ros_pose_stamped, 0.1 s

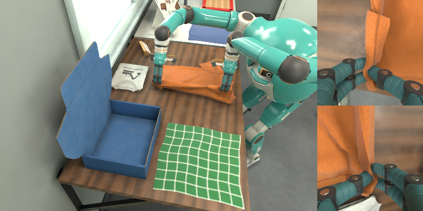R 663 -162 63, 22 28 -93, 57 74 36, 0, tips 0 -5 141, 12 9 145, -12 9 146. L 412 38 79, 16 19 -97, -61 -75 -25, 0, tips 0 5 142, 12 -10 145, -12 -9 145. Base. Camera 1075 646 825, -32 -62 -72, -89 45 1
right_pose: {position: {x: 0.6629, y: -0.1620, z: 0.0631}, orientation: {x: 0.317, y: 0.931, z: 0.171, w: 0.059}}
right_gripper: {position: 0.0000}
right_thumb: {thumb_x: 0.0000, thumb_y: -0.0050, thumb_z: 0.1414}
right_index: {index_x: 0.0115, index_y: 0.0087, index_z: 0.1452}
right_middle: {middle_x: -0.0115, middle_y: 0.0095, middle_z: 0.1456}
left_pose: {position: {x: 0.4118, y: 0.0385, z: 0.0792}, orientation: {x: -0.936, y: 0.329, z: -0.044, w: 0.119}}
left_gripper: {position: 0.0000}
left_thumb: {thumb_x: 0.0000, thumb_y: 0.0048, thumb_z: 0.1415}
left_index: {index_x: 0.0115, index_y: -0.0096, index_z: 0.1450}
left_middle: {middle_x: -0.0115, middle_y: -0.0088, middle_z: 0.1450}
base: {forward: 0.0000, left: 0.0000, turn_left: 0.000}

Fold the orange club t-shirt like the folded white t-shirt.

right_pose: {position: {x: 0.6608, y: -0.1688, z: 0.0585}, orientation: {x: 0.314, y: 0.921, z: 0.217, w: 0.073}}
right_thumb: {thumb_x: 0.0000, thumb_y: 0.0181, thumb_z: 0.1263}
right_index: {index_x: 0.0115, index_y: -0.0133, index_z: 0.1339}
right_middle: {middle_x: -0.0115, middle_y: -0.0128, middle_z: 0.1336}
left_pose: {position: {x: 0.4056, y: 0.0279, z: 0.0754}, orientation: {x: -0.930, y: 0.327, z: -0.058, w: 0.156}}
left_gripper: {position: 0.0003}
left_thumb: {thumb_x: 0.0000, thumb_y: -0.0174, thumb_z: 0.1272}
left_index: {index_x: 0.0115, index_y: 0.0123, index_z: 0.1331}
left_middle: {middle_x: -0.0115, middle_y: 0.0125, middle_z: 0.1337}
